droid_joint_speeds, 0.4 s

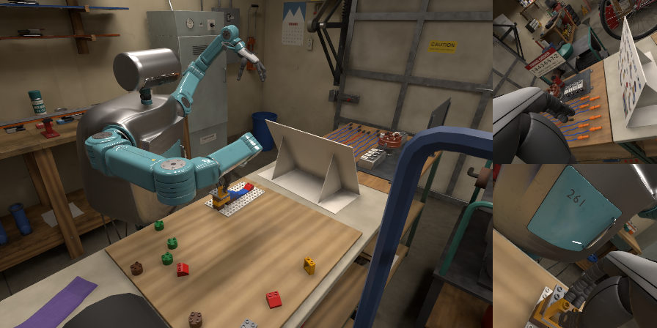R joints 99 29 -92 100 131 -79 -79, 360 -56 125, -6 4 -100, -82 57 7, 12, tips 13 33 124, 21 59 126, 6 61 125. L joints 40 108 12 99 109 -94 12, 347 478 407, 0 0 -100, -100 0 0, 96, tips 15 12 123, 21 -106 124, 4 -106 125. Torso joints 293. Base. Camera 638 -896 657, -20 87 -45, 97 22 1

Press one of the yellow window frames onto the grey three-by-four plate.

[0.00, 0.00, 0.00, 0.00, 0.00, 0.00, 0.00, 0.74, 0.002, -0.019, 0.001, 0.005, 0.018, 0.001, 0.000, 0.018, 0.001, 0.01, 0.00, 0.00, 0.00, 0.00, 0.00, 0.00, 0.00, 0.000, 0.000, 0.000, 0.000, 0.000, 0.000, 0.000, 0.000, 0.000, 0.000, 0.000, 0.000, 0.000]
